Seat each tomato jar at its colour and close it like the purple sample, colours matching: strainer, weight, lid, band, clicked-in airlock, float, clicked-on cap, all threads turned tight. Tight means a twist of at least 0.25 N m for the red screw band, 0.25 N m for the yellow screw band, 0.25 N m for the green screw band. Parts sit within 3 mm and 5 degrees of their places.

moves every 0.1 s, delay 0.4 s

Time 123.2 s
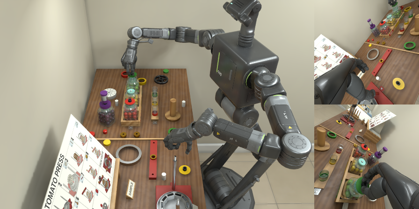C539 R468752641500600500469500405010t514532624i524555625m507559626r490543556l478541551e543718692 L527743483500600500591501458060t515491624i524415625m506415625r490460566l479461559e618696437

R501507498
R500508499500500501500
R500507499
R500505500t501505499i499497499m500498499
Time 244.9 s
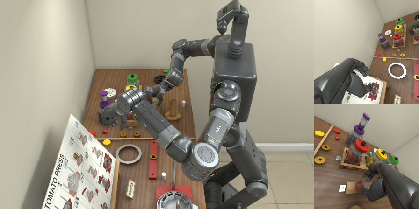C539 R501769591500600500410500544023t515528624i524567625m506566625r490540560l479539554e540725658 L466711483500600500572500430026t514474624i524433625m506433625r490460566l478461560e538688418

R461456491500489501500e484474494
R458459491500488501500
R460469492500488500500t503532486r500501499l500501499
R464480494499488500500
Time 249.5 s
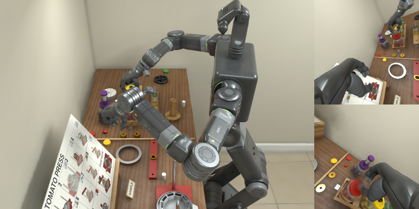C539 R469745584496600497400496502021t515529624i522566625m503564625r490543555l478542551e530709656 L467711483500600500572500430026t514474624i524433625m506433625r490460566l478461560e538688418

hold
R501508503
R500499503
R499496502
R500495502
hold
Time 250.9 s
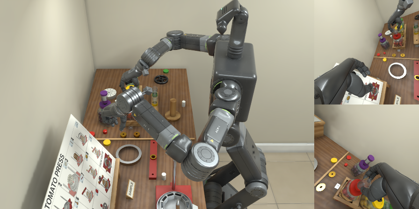C539 R469744584499600497400499502022t515529624i522567625m503565625r490543555l478542551e530708656 L466711484500600500572500430026t514474624i524433625m506433625r490460566l478461560e538688418

R501501500
R501503500
R502502501
R502500501
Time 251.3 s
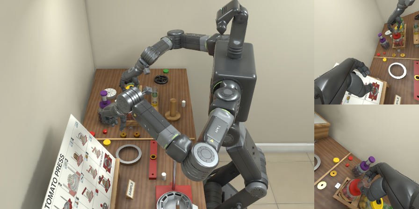C539 R469744584499600498400498494021t518529624i522567625m503564625r490543555l478542551e531708657 L466711484500600500572500430026t514474624i524433625m506433625r490460566l478461560e538688418

hold
Rt502545474i498473489m502478488
Rt500539481i499477492m502481491
Rt499522493i500488497m501490496
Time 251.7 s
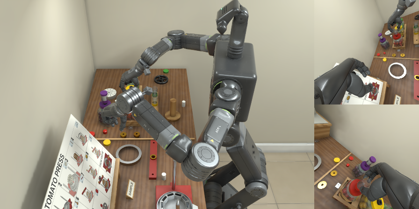C539 R469745584498600498400498493021t518529624i522567625m503564625r490543555l478542551e531708657 L466711483500600500572500430026t514474624i524433625m506433625r490460566l478461560e538688418

Rt500501500i499500500m499499500
Rt500499500i499501500m499501500
Rt500499500i499502500m500502500
R501500501t500499500i499502500m500502500
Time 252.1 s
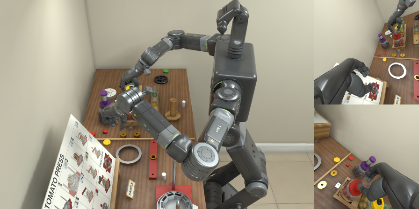C539 R469745584498600498400498493021t518529624i523567625m504564625r490543555l478542551e531708657 L466711484500600500572500430026t514474624i524433625m506433625r490460566l478461560e538688418

Rt500499500i499503500m500502500
Rt499491500i500508500m501509500r500499504l500499503
Rt497490500i501506500m502508500r500499503
Rt497494500i501502500m503505500r500498507l501498506
Rt498500500i501498500r500499504l500499503
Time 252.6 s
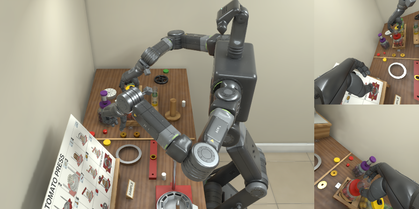C539 R469745584498600498400498493027t518526625i522570626m503566625r490543555l478542551e531708657 L466711483500600500572500430026t514474624i524433625m506433625r490460566l478461560e538688418

R501493501l500500503
R501483501r500500502l500500502
R502473502500498500500t500499500i500502500m501502500
R504469503500496500500r500500502e499483504
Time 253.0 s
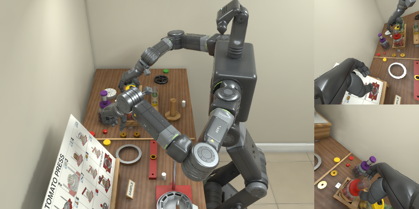C539 R469745584498600498400498493043t516517625i523576626m505574626r490541560l478541554e531709657 L466711483500600500572500430026t514474624i524433625m506433625r490460566l478461560e538688418

R509475508500492499500r500500502l501500501e506484511
R517486515500489499500
R526502524501487499500
R534515530501487500500l500499501
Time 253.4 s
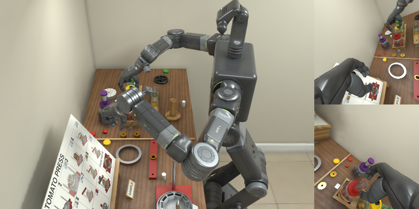C539 R469741584498600498400498493040t515519625i523574626m506574626r490541563l478540558e530706657 L466711483500600500572500430026t514474624i524433625m506433625r490460566l478461560e538688418

R538526534500487500500
R538532534500488500500
R536536532500489500500
R534539530501489500500
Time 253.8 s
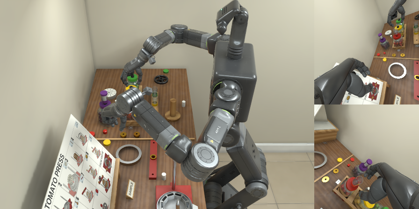C539 R475734589499600498402499479043t515518625i523576626m507576626r490541565l479540559e536702664 L466711483500600500572500430026t514474624i524433625m506433625r490460566l478461560e538688418

R531542527501489499500
R528544525500488499500
R521539519500489500500
R513531513500490500500
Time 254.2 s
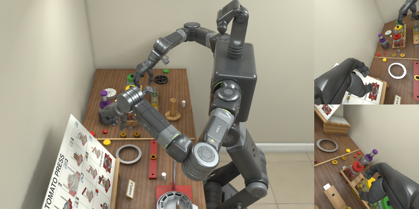C539 R489746602499600499407499464044t515518625i523576626m507576626r490541566l478539560e557706676 L466711484500600500572500430026t514474624i524433625m506433625r490460566l478461560e538688418

R506520506501492500500
R502510502
R500503500500499500500
hold
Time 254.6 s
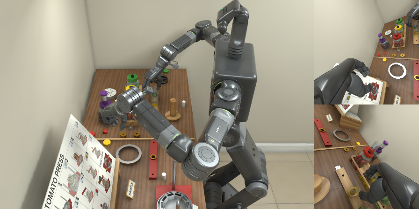C539 R499760610500600499413500451044t515518625i523576626m507576626r490541566l478539560e573706682 L466711484500600500572500430026t514474624i524433625m506433625r490460566l478461560e538688418

hold
hold
hold
hold
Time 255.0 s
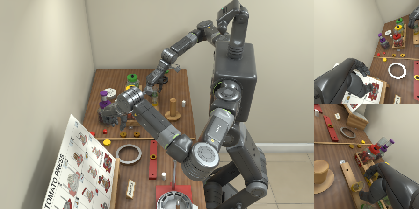C539 R501768613500600500417500444044t515518625i523576626m507576626r490541566l478539560e575707682 L466711484500600500572500430026t514474624i524433625m506433625r490460566l478461560e538688418

R500499499
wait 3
R500508500
R500516500t500503500i500496500m500497500e497503499
R501522500t500505500i500494500m500494500
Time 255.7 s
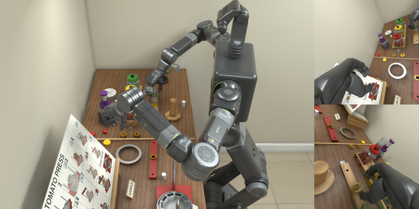C539 R501768612500600500417500444044t515518625i523576626m507576626r490541566l478539560e575707682 L466711484500600500572500430026t514474624i524433625m506433625r490460566l478461560e538688418

R500520501t500505500i500494500
R500514501t500505500i500494500m500494500
R500506500t500505500i500494500m500494500
R500501500t500505500i500493500m500494500
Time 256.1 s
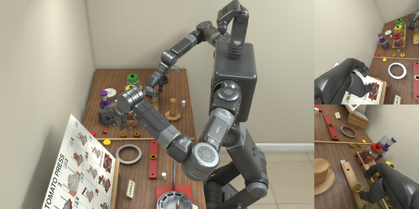C539 R501771612500600500417500444042t515518625i523576626m507576626r490541566l478539560e574708682 L466711484500600500572500430026t514474624i524433625m506433625r490460566l478461560e538688418

R501500500t499500500i500496500m500494500
Rt500508498i500496498m500496498
Rt502522493i499490496m499491495r500500498l501501498
Rt504535487i498485494m499487493r500500497
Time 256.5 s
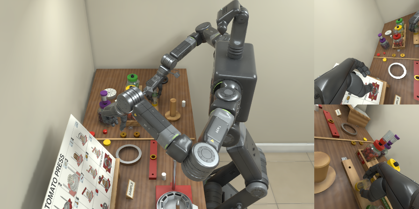C539 R501777612500600500417500444029t515524625i523568626m507568626r490541566l478539560e574709681 L466711484500600500572500430026t514474624i524433625m506433625r490460566l478461560e538688418

R500500500t504536486i498483494m499485493l501500497
Ri497482494m499484493r500500497l500500498
R500494500r500500497l500500498
R500484500l501500498
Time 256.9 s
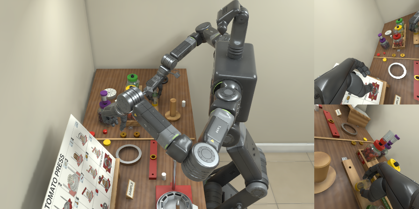C539 R501777612500600500417500444024t515526624i524565625m506565625r490541564l479539559e574709681 L466711484500600500572500430026t514474624i524433625m506433625r490460566l478461560e538688418

R497470500r500500497l501501498
R493458500500501500500
R486451500r500501497l500500498
R477448500500502500500
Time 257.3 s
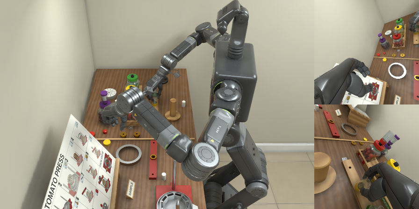C539 R501776612500600500417500444023t515527624i524565625m505565625r490541561l479540556e574709681 L466711484500600500572500430026t514474624i524433625m506433625r490460566l478461560e538688418

R469449500l500500498
R463451500
R460455500500501500500r499501499l500501499e466490490
R457460500500502500500e463489487
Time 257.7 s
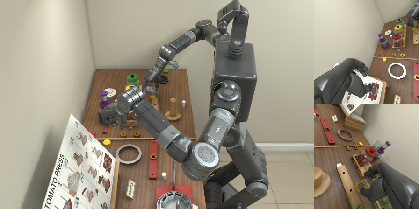C539 R497760612500600500417500445023t516527624i523565625m505565625r490541558l479540553e573705682 L466711484500600500572500430026t514474624i524433625m506433625r490460566l478461560e538688418

R458468500e466490487
R464482500500502500500
R474495500
R485506500
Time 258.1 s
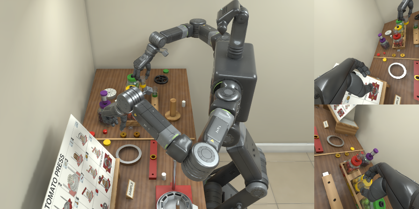C539 R483741612500600500416500446023t516527624i523565625m505565625r490542557l479541552e562702679 L466711484500600500572500430026t514474624i524433625m506433625r490460566l478461560e538688418

R495510501
R500508501500501501500
Rt502533486r500501499l500501499
R501500501
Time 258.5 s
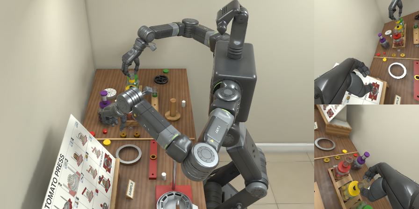C539 R469735612501600500415500448023t516527624i523565625m505565625r490542557l478541552e550699674 L466711484500600500572500430026t514474624i524433625m506433625r490460566l478461560e538688418

hold
hold
hold
hold
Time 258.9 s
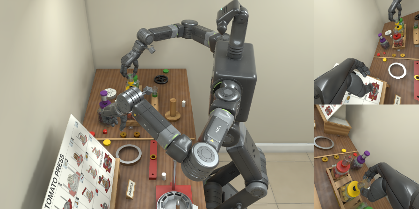C539 R469738612500600500414500449023t515527624i523565625m505565625r490543556l478542551e549701673 L466711484500600500572500430026t514474624i524433625m506433625r490460566l478461560e538688418

hold
R503499501
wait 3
R501500500499500499500
R501500500498500499500
R501501500
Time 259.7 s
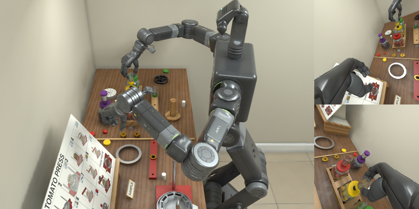C539 R469738612500600500414500449023t515527624i523565625m505565625r490543556l478542551e550701674 L466711484500600500572500430026t514474624i524433625m506433625r490460566l478461560e538688418

hold
hold
hold
R501500501
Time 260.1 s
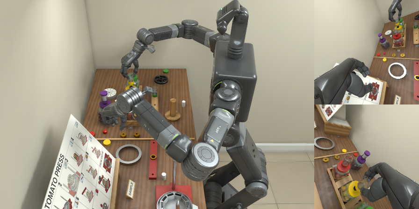C539 R469739612501600498414500449023t515527624i523565625m505565625r490543556l478542551e550701674 L466711484500600500572500430026t514474624i524433625m506433625r490460566l478461560e538688418

R501502501
R501505501t501533487i498481493m501484494
R501507501
R501510501
R501511500
